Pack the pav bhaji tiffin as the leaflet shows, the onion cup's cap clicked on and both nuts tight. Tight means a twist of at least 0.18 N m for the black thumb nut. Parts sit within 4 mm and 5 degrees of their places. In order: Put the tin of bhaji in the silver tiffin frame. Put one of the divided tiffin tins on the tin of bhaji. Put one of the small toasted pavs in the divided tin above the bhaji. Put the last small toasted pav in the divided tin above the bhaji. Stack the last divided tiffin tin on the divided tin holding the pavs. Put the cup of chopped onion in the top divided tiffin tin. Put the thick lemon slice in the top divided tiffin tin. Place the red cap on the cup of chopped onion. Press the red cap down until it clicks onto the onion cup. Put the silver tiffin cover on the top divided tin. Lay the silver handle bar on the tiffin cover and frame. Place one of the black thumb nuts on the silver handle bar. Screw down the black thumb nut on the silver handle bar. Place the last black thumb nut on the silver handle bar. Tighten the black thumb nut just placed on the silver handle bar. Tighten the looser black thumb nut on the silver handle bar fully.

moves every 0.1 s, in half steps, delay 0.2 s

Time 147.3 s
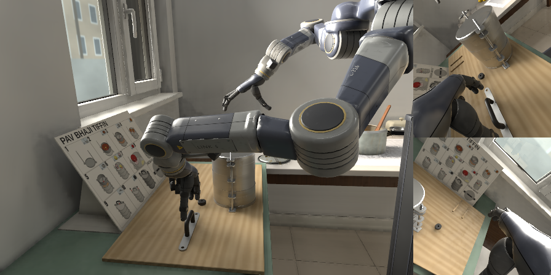C514 R534544513500600500401500516096t515466608i521628609m504628610r488629606l470623586e611472566 L484585413500600500480500402088t515505625i524401625m506402625r490460566l479461560e542528352

L501544498
L501546498
L503540500
L503532500
L503518500
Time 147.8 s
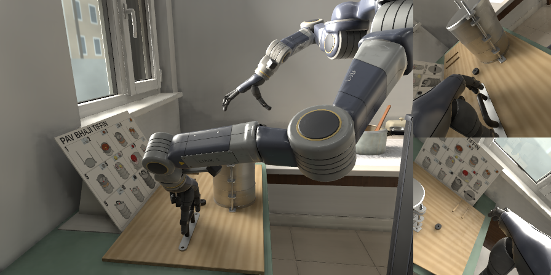C514 R534544513500600500401500516096t515466608i521628609m504628610r488629606l470623586e611472566 L483596413500600500480500402088t515505625i524401625m506402625r490460566l479461560e542531355

hold
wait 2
Lt500496500i500506500m500505500
hold
Lt500496500i500505500m500505500
Lt500497500i500505500m500505500
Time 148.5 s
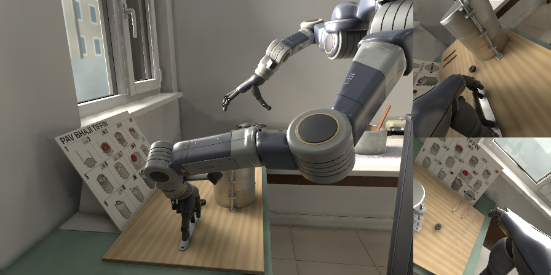C514 R534544513500600500401500516096t515466608i521628609m504628610r488629606l470623586e611472566 L483598413500600500480500402086t515504625i524403625m506403625r490460566l479461560e542532356

Lt500497500i500505500m500505500
Lt500497500i500505500m500505500
Lt500497500i500505500m500505500
Lt500497500i500505500m501500500
Lt500502500i500505500
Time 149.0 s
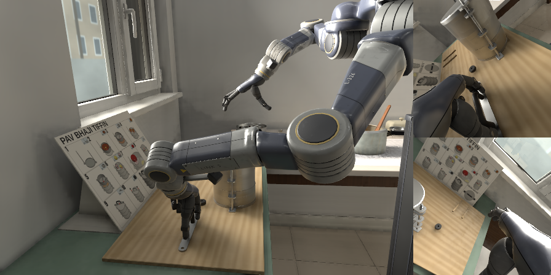C514 R534544513500600500401500516096t515466608i521628609m504628610r488629606l470623586e611472566 L483598413500600500480500402071t515498625i524413625m506411625r490460566l479461560e542532356

Li500505500m500499500
Li500505500
Li500505500
Lt500501500i500505500
Li500505500
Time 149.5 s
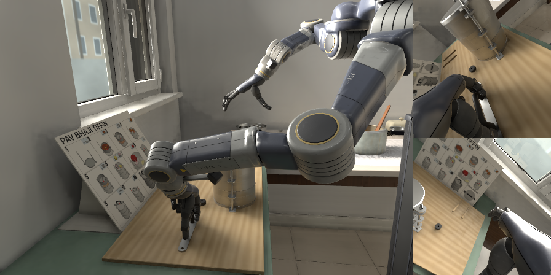C514 R534544513500600500401500516096t515466608i521628609m504628610r488629606l470623586e611472566 L483598413500600500480500402069t515500625i524420625m506410625r490460566l479461560e542532356

Lt500501500i500505500
Lt500501500i500505500
Li500505500
Lt500501500i500505500
Li500505500
